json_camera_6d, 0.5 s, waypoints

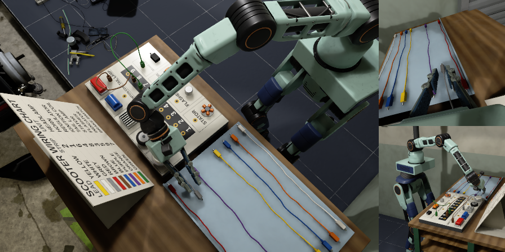R 5 174 892, 48 81 35, -77 58 -27, 24. Base. Camera 945, 1 -41 -91
{"arm": {"position": [0.005, 0.174, 0.892], "rotation": [0.415, 0.139, -0.899, -0.772, 0.576, -0.267], "gripper": 0.024}, "base": [0.000, 0.000, 0.000]}

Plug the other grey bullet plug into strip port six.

{"arm": {"position": [0.020, 0.201, 0.907], "rotation": [0.411, 0.142, -0.900, -0.778, 0.569, -0.266], "gripper": 0.024}, "base": [0.000, 0.000, 0.000]}
